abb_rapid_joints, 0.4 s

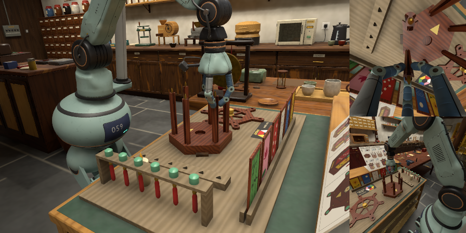R joints 1 25 94 1 53 -94, 507 -7 982, 0 2 -100, -3 100 2, 14, tips 0 -14 146, 14 8 146, -13 7 146. Torso joints 272. Base. Camera 802 -658 1212, -53 77 -36, 84 54 -6
MoveAbsJ [1.2,24.8,94.2,1.4,53.0,-93.9], vmax, fine, tool0;
g_MoveTo 14.3;
Set_thumb [0.0,-14.1,145.6];
Set_index [14.4,7.9,146.1];
Set_middle [-13.2,7.2,146.1];
Set_torso [272.4];
Set_base [0.0,0.0,0.0];

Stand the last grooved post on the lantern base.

MoveAbsJ [1.3,25.0,94.9,1.7,51.8,-94.2], vmax, fine, tool0;
g_MoveTo 0.3;
Set_thumb [0.0,-14.0,146.5];
Set_index [13.3,8.0,146.1];
Set_middle [-12.2,7.2,146.1];
Set_base [-0.1,0.0,0.0];
